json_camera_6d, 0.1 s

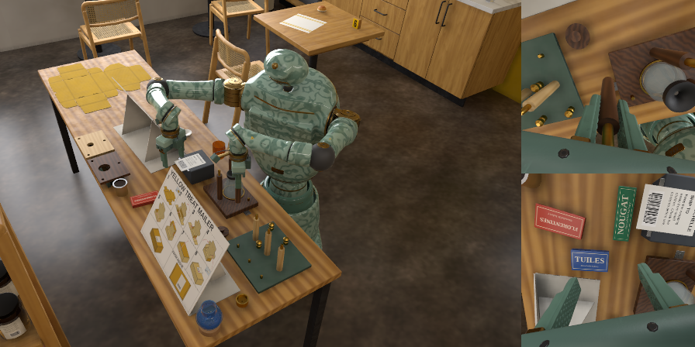R -336 -55 1731, -4 76 65, 61 -50 62, 74. L -83 35 1664, -4 77 64, -6 -64 77, 21. Base. Camera 1292, 4 -76 -65
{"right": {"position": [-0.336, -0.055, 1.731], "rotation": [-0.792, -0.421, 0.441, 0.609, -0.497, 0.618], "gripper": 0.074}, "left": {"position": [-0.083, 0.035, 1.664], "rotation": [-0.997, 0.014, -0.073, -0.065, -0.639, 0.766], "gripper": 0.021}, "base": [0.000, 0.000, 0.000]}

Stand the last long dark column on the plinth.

{"right": {"position": [-0.336, -0.055, 1.731], "rotation": [-0.792, -0.421, 0.441, 0.609, -0.497, 0.619], "gripper": 0.074}, "left": {"position": [-0.062, 0.011, 1.705], "rotation": [-0.997, 0.009, -0.077, -0.064, -0.647, 0.760], "gripper": 0.015}, "base": [0.000, 0.000, 0.001]}
